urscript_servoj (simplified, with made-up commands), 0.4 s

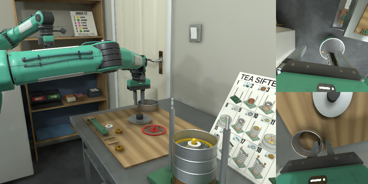R joints 94 5 -107 53 -77 79 143, 744 -21 54, 0 1 -100, -99 13 0, 26. L joints 113 69 -83 130 115 -106 64, 390 309 274, 0 0 -100, 0 -100 0, 110. Torso joints 548. Base. Camera 164 -1005 419, 49 83 -26, 86 -51 -2
right: servoj([1.6389, 0.0953, -1.8689, 0.9195, -1.3357, 1.3735, 2.4927])
right: rq_move(195)
left: servoj([1.9685, 1.2111, -1.4434, 2.2609, 2.0082, -1.8564, 1.1239])
left: rq_move(0)
set_torso([0.548])
set_base([0.000, 0.000, 0.0000])

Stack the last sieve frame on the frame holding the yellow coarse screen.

right: servoj([1.6224, 0.0941, -1.8746, 0.9191, -1.3445, 1.3574, 2.4938])
